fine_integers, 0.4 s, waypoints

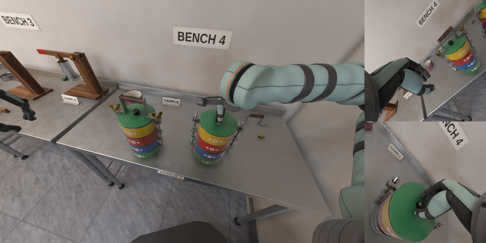R 430 -215 236, 0 -3 -100, 90 -43 1, 32, tips 13 15 105, 18 60 105, 4 60 106. L 414 286 320, 16 -8 -98, -89 42 -18, 18, tips 13 -24 104, 18 -54 105, 4 -54 105. Base. Camera 158 -18 523, 68 -17 -71, -21 -98 3
43001,-21504,23648,26418,16598,-272,3216,1265,1506,10461,1781,5957,10548,362,6009,10552,41411,28608,31988,-16260,25655,-2381,1764,1268,-2404,10433,1818,-5426,10503,382,-5431,10530,0,0,0

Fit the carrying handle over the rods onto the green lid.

42994,-21541,23918,26417,16596,-269,3434,1267,1560,10458,1779,6212,10542,365,6295,10547,41399,28594,32001,-16261,25658,-2368,1806,1272,-2413,10433,1816,-5431,10502,385,-5428,10528,-5,9,3
